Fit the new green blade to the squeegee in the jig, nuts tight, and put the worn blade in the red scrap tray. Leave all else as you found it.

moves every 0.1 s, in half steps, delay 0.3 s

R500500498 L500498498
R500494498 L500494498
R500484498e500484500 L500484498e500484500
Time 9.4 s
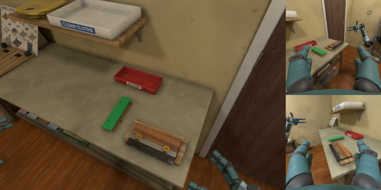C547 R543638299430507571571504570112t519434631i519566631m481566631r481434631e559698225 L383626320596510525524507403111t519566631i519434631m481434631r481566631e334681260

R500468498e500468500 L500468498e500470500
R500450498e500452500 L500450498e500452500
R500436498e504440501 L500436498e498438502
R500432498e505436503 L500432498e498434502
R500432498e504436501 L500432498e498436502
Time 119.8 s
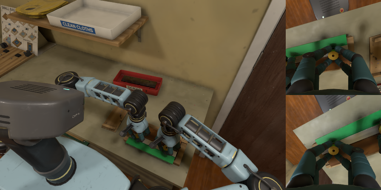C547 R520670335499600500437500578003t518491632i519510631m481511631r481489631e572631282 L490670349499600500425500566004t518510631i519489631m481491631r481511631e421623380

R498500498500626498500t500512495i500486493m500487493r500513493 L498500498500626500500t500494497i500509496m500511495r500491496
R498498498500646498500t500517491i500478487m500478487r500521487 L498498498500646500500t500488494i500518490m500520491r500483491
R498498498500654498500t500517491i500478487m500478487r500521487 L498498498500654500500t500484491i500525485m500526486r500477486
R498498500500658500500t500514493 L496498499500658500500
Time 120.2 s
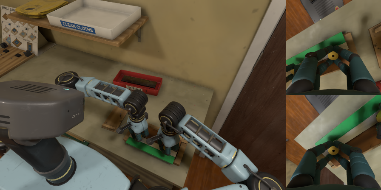C547 R520670335499600500462500592000t518492631i519507631m481507631r481493631e572631282 L490670349500600500447500585000t518506632i519492632m481493631r481508631e421623380

R498498500500660500500e500496500 L496498499500658500500
R498498500502660500500r500518489 L496498499500660500500
R498498498500660498500 L498498498500660500500
R498498498500660498500i500481489 L498498498502660500500
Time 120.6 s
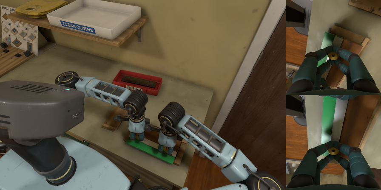C547 R520671335500600500540500592000t519497630i519503629m481504630r481497629e572632282 L490671349500600500523500597000t518504630i519494631m481496631r481507631e421623380

R498498498500660500500 L498498500502660500500
R498498498500660500500 L498498498502660500500
R498498498500660500500 L498498498500660500500
R498498498500660498500e501494504 L498498498500660500500
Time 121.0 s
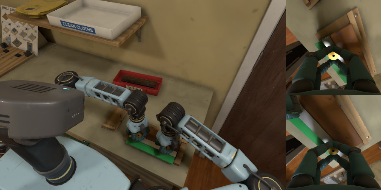C547 R520671335500600500595500530000t519496630i519503629m481504630r481498628e572631282 L490671349500600500589500546000t519504630i519494631m481497631r481507631e421623380

R498498500500660498500 L496498499500660500500
R498498500500660498500 L496498499500660500500
R498498498500660500500 L498498498500660500500
R498498498500660500500 L498498498500660500500
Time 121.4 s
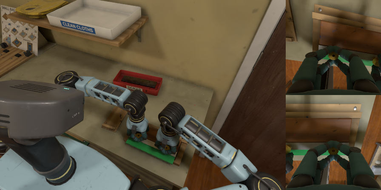C547 R520671335500600500585500447000t519496630i519503629m481504630r481498628e572632282 L490671349500600500593500462000t519504630i519494631m481497631r481507631e421623380

R498498498500660500500 L498498500500660500500
R498498498500660500500 L496498501500660500500
R498498498500660500500 L496498501500660500500
R498498498500658500500 L496498499500660500500
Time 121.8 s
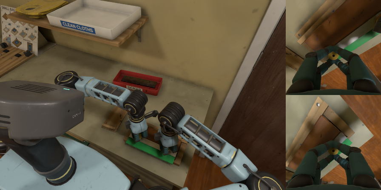C547 R520671335500600500515500401000t519496630i519503629m481504630r481498628e572631282 L490671349500600500531500405000t519504630i519494631m481497631r481507631e421623380

R498498500500658500500 L496498499500660500500
R498498500498660500500e500496502 L496498499500658500500
R498498500498660500500 L496498499500658500500
R498498498500660500500 L498498500500660500500
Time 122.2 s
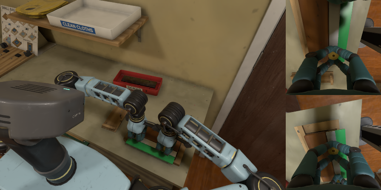C547 R520671335500600500435500424000t519496630i519503629m481504630r481498628e572632282 L490671349500600500448500414000t519504630i519494631m481497631r481507631e421623380

R498498498500652500500 L498498500500652500500
R498498498500612500500 L498498500500612500500
R498498498500566500500 L496498499500566500500
hold
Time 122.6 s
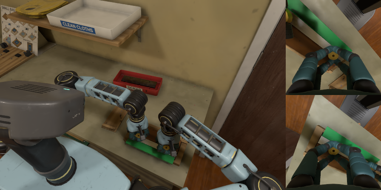C547 R520671335500600500400500500000t519497630i519503629m481505630r481498628e572631282 L490671349500600499401500483000t519504630i519494631m481497631r481507631e421623380

Rt499509495i500487493m500486492r500511494 Lt500490495i500517491m500517491r500483491
Lt500489494i500519490m500518490r500482490
Lt500488493i500521488m500520488r500480488
R498498500500498500500m500486493r500511495 L498498498500498500500t500487493m500521488r500479488
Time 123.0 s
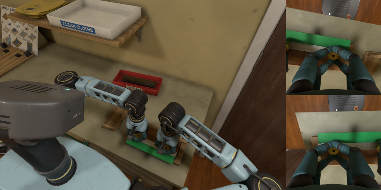C547 R520671335500600500412500547000t519497630i519504629m481505630r481498628e572631282 L490671349500600499405500531000t519504630i519494631m481497631r481507631e421623380

R498498500500490500500t500504497i500493496m500491495r500506497 L498498498500490500500t500493496i500515492m500514492r500485492
R498498500500474500500t500496500i500503500m500502499r500496501 L498498498500474500500t500503499i500502497m500500497r500498497
R498498498500434500500t500489501i500510501m500509501r500488502 L498498498500434500500t500510501i500493500m500490500r500506500
R498496498500392500500t499488502i500511502m500511502r500487503 L496498499500390500500t500509501i500492500m500490500r500507500
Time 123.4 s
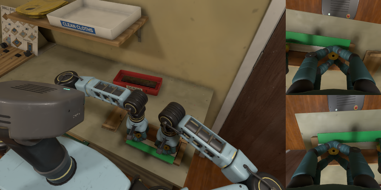C547 R520671335499600500412500548000t519497630i519504629m481505630r481498628e572631282 L490671349500600499405500532000t519504630i519493631m481496631r481507631e421623380

R498498498500358500500t499491502i500511502m500511502r500488502 L498498498500358500500m500491501
R498498498500342500500t500497501i500506501m500505501r500495501 L498500500502342498500
R498500498500336498500i500502500m500501500r500499500e500498502 L498500500502338498500m500498500
R498498498502334500500i500499500 L498500500500336498500e498506500
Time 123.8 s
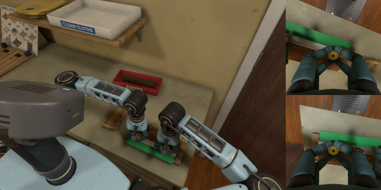C547 R520671335499600500402499521006t519488631i519511630m481511630r481489630e572632282 L490671349500600499400500505006t519512631i519489631m481490630r481511631e421623380

R496498499502334500500 L498500498500334498500
R498498500502334500500 L498500498500334500500
R498498500500334500500 L498498498500334500500
R498500500500334500500 L498498500500334500500
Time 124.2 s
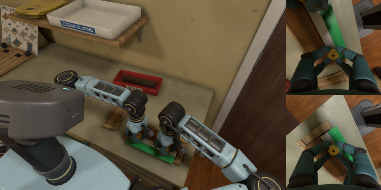C547 R520671335500600499420499440015t519485632i519516631m481515631r481485631e572631282 L490671349500600500431500428012t519514631i519486631m481485631r481514631e421622380

R498500498500334500500e500492502 L498498498500334498500
R498500498502334500500 L498498498500334498500
R498498498502334500500 L498498498500334498500
R498498498502334500500 L498498498500334500500
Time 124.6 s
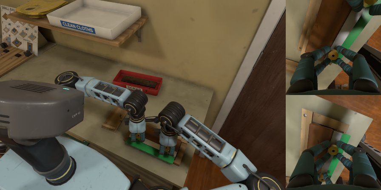C547 R520671335500600500497500400013t519485632i519515631m481515631r481485631e572632282 L490671349500600500514500401012t519514631i519485631m481485631r481514631e421623380

R498498498500334500500 L498500500500334500500
R498498498500334500500 L498500500500334500500
R498498498500334500500 L498500498500334500500
R498498500500334500500 L498498498500334500500
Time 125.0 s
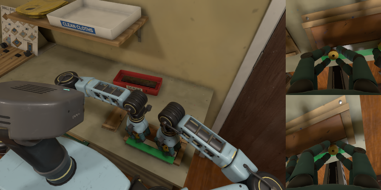C547 R520671335500600500576500435013t519485632i519515631m481515631r481485631e572631282 L490671349500600500586500449012t519514631i519485631m481485631r481514631e421623380

R498500500500334500500 L498498498500334500500
R498500500500334500500 L498498498500334500500
R498500498500334500500e502494498 L498500498500334500500
R498498498500334500500 L498500498500334500500e498510500
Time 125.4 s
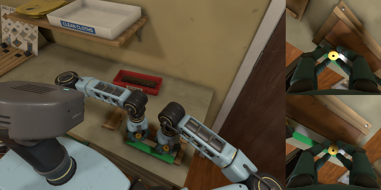C547 R520670335500600500598500519013t519485632i519515631m481515631r481485631e572631282 L490671349500600500594500535012t519514631i519485631m481485631r481514631e421623380

R498498498500334500500 L498500498500334500500
R498498498500334500500 L498500500500334498500
R498500500500334500500 L496500501500334500500
R498498500500342500500 L496500501500342500500
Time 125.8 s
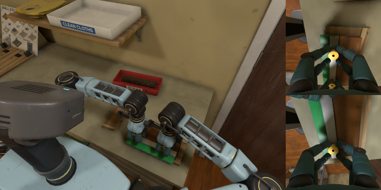C547 R520671335500600500546500589013t519485632i519515631m481515631r481485631e572631282 L490671349499600500531500595012t519514631i519485631m481485631r481514631e421623380

R498498500500384500500 L496498499500382500500
R498498498500432500500 L498498498
hold
hold
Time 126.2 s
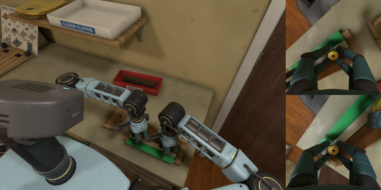C547 R520671335500600500460500592013t519485632i519515631m481515631r481485631e572631282 L490671349500600500446500584012t519514631i519485631m481485631r481514631e421625380

hold
hold
R498500498500502500500t500506500i500495500m500496500r500505500 L498500500500502500500t500495500i500504500m500504500r500496500
R498500498500504500500 L498500500500504500500
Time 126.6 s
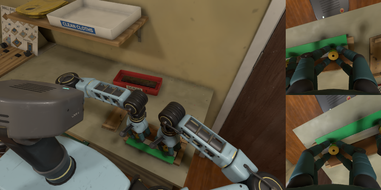C547 R520670335500600500435500576013t519485632i519515631m481515631r481485631e572631282 L490671349500600500424500564012t519514631i519485631m481485631r481514631e421625380

R498500498500510500500t500506499i500495500m500496500r500505500 L498500498500510500500t500495500i500504500m500504500r500496500
R498498500500518500500t500506499i500495500m500495500r500505500 L498498498500518500500t500495500i500505500m500504500r500495500
R498498500500538500500t500505500i500495500r500505500 L498498498500538500500t500495500m500504500
R498498500500564500500i500499500m500495500r500505500 L498498498500564500500t500496500i500505500m500504500r500495500
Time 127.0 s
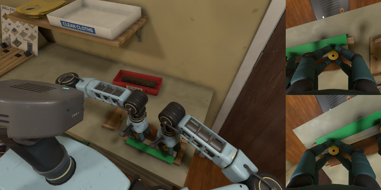C547 R520671335500600500436500577005t519490632i519511631m481512631r481489631e572631282 L490671349499600500424500565005t519510631i519488631m481488631r481511631e421625380

R498498498500598500500m500495500r500504500 L498500498500598500500i500505500m500504500r500496500
R498500498500626500500t500504498i500493497m500495498r500505498 L498500498500626500500t500498499i500502499m500501499r500499499
R498500498500646500500t500511494i500482492m500485492r500515492 L498500498500646500500t500492496i500511495m500510496r500489495
R498500500500654500500t500516491i500475486m500477487r500523486 L496500499500654500500t500486493i500519490m500518491r500481490
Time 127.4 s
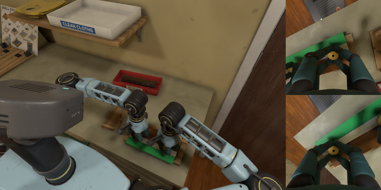C547 R520671335499600500455500589000t519494632i519509632m481508631r481493631e572631282 L490671349499600500441500581000t519506632i519492631m481492631r481507631e421624380

R498498500500658498500t499517491i500475486m500477486r500523486 L498498498500658500500t500483491i500524486m500522487r500476486
R498498500500660498500 L498498498500658500500
R498498498500660498500e500498502 L498498498500660500500m500520488
R498498498500660500500m500478487 L496498501500660500500
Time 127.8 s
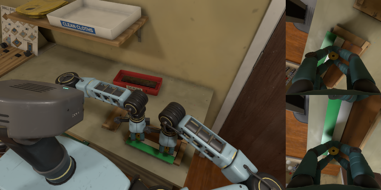C547 R520671335499600500529500596000t519495631i519506631m481506631r481495631e572631282 L490671349499600500513500599000t519504631i519493631m481495630r481506631e421624380

R498498498500660500500 L496498501500660500500
R498498498500660500500 L496498501500660500500
R498498500500660498500 L498498498502660498500
R498498500500660498500e502496502 L498498498500660498500
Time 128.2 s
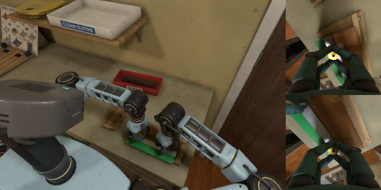C547 R520671335500600500592500540000t519495631i519506631m481504630r481497630e572631282 L490671349499600500584501555000t519503630i519493631m481496630r481506631e421624380

R498498500500660498500 L498498500500660498500
R498498498500660500500 L498498500500660500500
R498498498500660500500 L498498500502660500500
R498498498500660500500 L498500498502660500500
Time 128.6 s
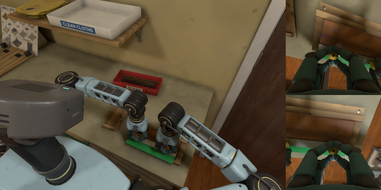C547 R520671335500600500590500456000t519495631i519506631m481504630r481497630e572632282 L490671349500600500596500472000t519503630i519493631m481496630r481506631e421623380

R498498498500660500500 L498498498500660500500
R498498498500660498500 L496498499500660500500
R498498498500660498500 L496498499500660500500
R498498498500660500500 L496498499500660500500
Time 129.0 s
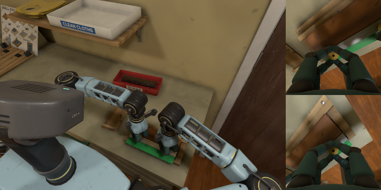C547 R520671335500600500525500403000t519495631i519506631m481504630r481497630e572631282 L490671349500600500541500409000t519503630i519493631m481496630r481506631e421623380

R498498498500660500500e500496500 L498498498500658500500
R498498498500660500500 L498498498500658500500
R498498498500660500500 L498500498500660500500
R498498500500660500500 L498500500500660500500
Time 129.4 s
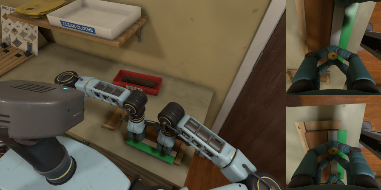C547 R520671335500600500443500418000t519496631i519506631m481505630r481497630e572632282 L490671349500600500458500409000t519503630i519493631m481496630r481506631e421623380

R498498500500660500500 L498498500500660500500
R498498500500652500500 L498498498502652500500
R498498500500612500500 L496498499502612500500
L496498499500566500500
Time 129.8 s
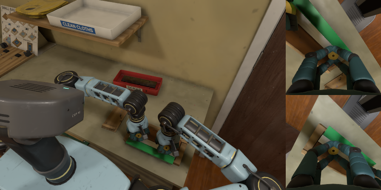C547 R520671335500600500401500490000t519496631i519506631m481505630r481497630e572631282 L490671349500600499404500473000t519503630i519493631m481496630r481506631e421623380

R498498498500528500500
Rt500512494i500482491m500486492r500514492 Lt499490495i500517491m500513493r500484492
hold
hold
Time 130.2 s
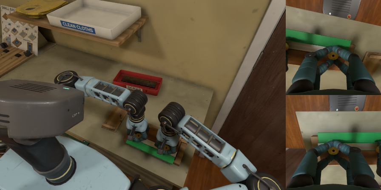C547 R520671335500600500411500546000t519496631i519506631m481505630r481498630e572632282 L490671349500600500405500530000t519503630i519493631m481496630r481506631e420622380

R498498498500490500500i500482491r500513493 L498498498502490500500t500490495
R498498498500474500500t499506496i500488494m500491495r500507496 L498498498502474500500t500495497i500512494m500508496r500489495
R498498498500432500500t499497499i500499498m500501499r500496500 L498498498500432500500t500504499i500501498m500498499r500500498
R498498498500390500500t499491500i500507499m500509501r500489501 L498500498500390500500t500510500i500494500m500491501r500507500
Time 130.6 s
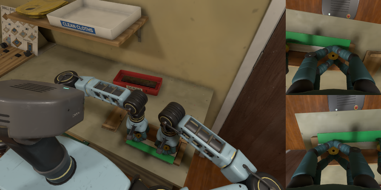C547 R520671335500600500412500548000t519495631i519506631m481505630r481498629e572632282 L490671349500600499405500532000t519503631i519493631m481495630r481506631e420623380

R498498498500358500500t500490501i500509500m500511502r500487502e500494502 L498500500500358500500t500509500i500493500r500508500
R498498498500342500500t500491501i500509501m500511502r500488502 L498500500500344500500t500507501i500493501m500494501r500507501
R498498498500336500500t500496501i500504501m500508502r500495501 L498498500500338498500
R498498500500334500500t500499500m500502500r500499500 L498498498500336498500
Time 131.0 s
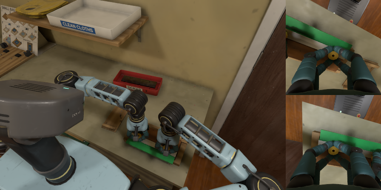C547 R520671335500600500401500512003t518490630i519509630m481508630r481492630e572632282 L490671349500600500400500495003t519510630i519491631m481490630r481509630e421622380

R498498500502334500500t500501500 L496498499500334498500
R498498500502334500500 L496500499500334500500e498510500
R498498498502334500500m500499500 L498500498500334500500
R498498498500334500500 L498500498500334500500
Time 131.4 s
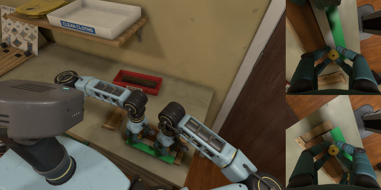C547 R520671335500600499427499431015t519484631i519515631m481516631r481485631e572631282 L490671349500600500440500420013t519515631i519485631m481486631r481514631e421622380

R498500498500334500500 L498498500500334498500
R498500498500334500500 L498498498500334498500
R496500499502334500500 L498498498500334498500
R496498499502334500500 L498498498500334500500
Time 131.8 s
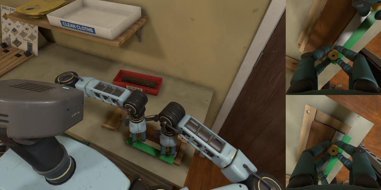C547 R520671335500600500508500400014t519485631i519515631m481515631r481485631e572631282 L490671349500600500524500403013t519515631i519485631m481486631r481514631e421623380

R498498498500334500500 L498500498500334500500
R498498498500334500500e502494500 L498500498500334500500
R498500500500334500500 L498500498500334500500
R498500500500334500500 L498498500500334500500
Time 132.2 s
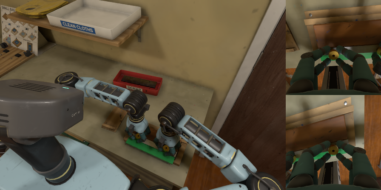C547 R520671335500600500583500444013t519485631i519515631m481515631r481485631e572632282 L490671349500600500591500459013t519515631i519485631m481486631r481514631e421624380

R498498500500334500500 L498498500500334500500
R498498498500334500500 L498498500500334500500
R498498498500334500500 L498500498500334500500
R498498498500334500500 L498500498500334500500
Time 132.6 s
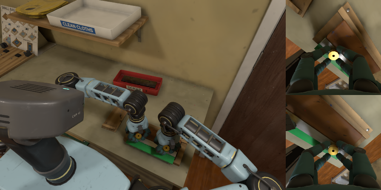C547 R520671335500600500595500530013t519485631i519515631m481515631r481485631e572631282 L490671349500600500589500545013t519515631i519485631m481486631r481514631e421624380

R498498498500334500500 L498500498500334500500
R498498498500334500500e502498498 L498500498500334498500
R498500500500334500500 L498498498500334498500
R498500500500342500500 L498498498500342498500
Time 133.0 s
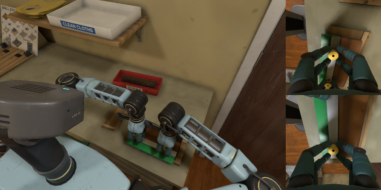C547 R520671335500600500536500593013t519485631i519515631m481515631r481485631e572631282 L490671349499600500520500598013t519515631i519485631m481486631r481514631e421625380

R498500500500384500500 L498498500500382500500
R498498498500432500500
R498498498 L498500500500470500500
hold
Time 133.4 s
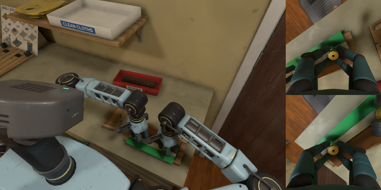C547 R520671335500600500452500588013t519485631i519515631m481515631r481485631e572631282 L490671349500600500438500579013t519515631i519485631m481486631r481514631e421625380

hold
hold
R498498500500502500500t500505500i500494500m500495500r500505500 L498498498500502500500t500495500i500506500m500505500r500495500
R498498500500506500500 L498498498500506500500
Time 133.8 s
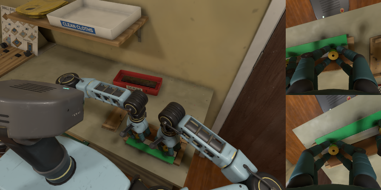C547 R520671335500600500435500576013t519485631i519515631m481515631r481485631e572631282 L490671349500600500423500564013t519515631i519485631m481486631r481514631e421625380

R498498500500510500500t500505500i500494500m500495500r500505500 L498498498500510500500t500495500i500506500m500505500r500495500
R498500498500518500500t500505500i500494500m500495500r500505500 L498500498500518500500t500495500i500506500m500505500r500495500
R498500498500538500500t500505500i500494500m500495500r500505500 L498500498500538500500t500495500i500506500m500505500r500495500
R498500498500564500500t500505500m500495500r500505500 L498500500500564500500t500497500i500503500m500503500r500497500
R498498498500598500500t500504498i500494497m500495498r500504498 L498498500500598500500t500495498i500508496m500507497r500492497
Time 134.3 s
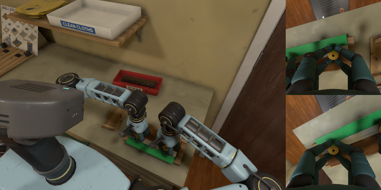C547 R520671335500600500437500578004t519490631i519510631m481511631r481489631e572631282 L490671349500600500425500566003t519510631i519490631m481490631r481510631e421625380

R498500498500626500500t500510496i500485493m500486494r500513494e500496500 L496500501500626500500t500489495i500517491m500516492r500484492
R498500500500646500500t500515492i500477487m500478488r500521488 L496500499500646500500t500484491i500525485m500523486r500476486
R498498500500654500500t500517491i500475485m500475486r500523487 L496498499500654500500i500525485m500523486r500476486
R498498500500658500500 L498498498500658500500
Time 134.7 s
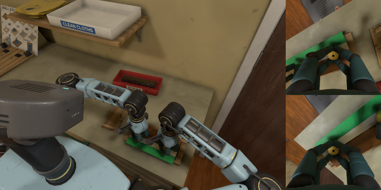C547 R520671335499600500462500592000t519493632i519506632m481507632r481493631e572632282 L490671349499600500447500585000t519506631i519493632m481494631r481507631e421625380

R498498498500660500500 L498498498500658500500
R498498498500660498500m500477486 L498498498500660500500
R498498498500660498500 L496498499502660500500
R498498498500660500500e498498502 L496498499502660500500m500522487
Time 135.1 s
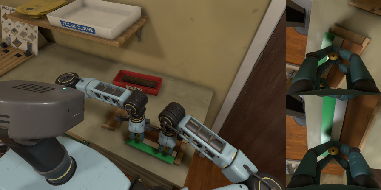C547 R520671335499600500540500592000t519494631i519505631m481505631r481495630e572631282 L490671349500600500523500597000t519504630i519494631m481495630r481506631e421624380

R498498498500660500500 L496498499502660500500
R498498498500660500500 L498498500500660500500
R498498498500660500500 L498498500500660500500
R498498500500660498500 L498498500500660500500
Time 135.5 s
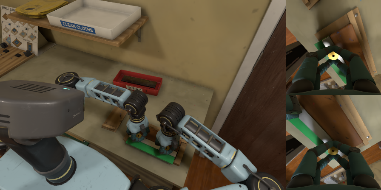C547 R520671335500600500596500530000t519494631i519505631m481505631r481495630e572632282 L490671349500600500589500546000t519504630i519494631m481495630r481506631e421624380

R498498500500660498500 L498498498500660500500
R498498500500660498500e501496504 L498498498500660500500
R498498498500660500500 L498498498500660500500
R498498498500660500500 L496498499500660500500
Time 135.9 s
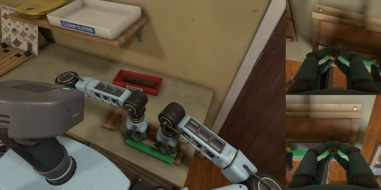C547 R520671335500600500585500447000t519494631i519505631m481505631r481495630e572632282 L490671349500600500593500462000t519502629i519495631m481495630r481506631e421623380

R498498498500660500500 L496498499500660500500
R498498500500660500500 L496498499500660500500
R498498500500660500500 L496498499500660500500
R498498500500660500500 L496498501500660500500t499489494
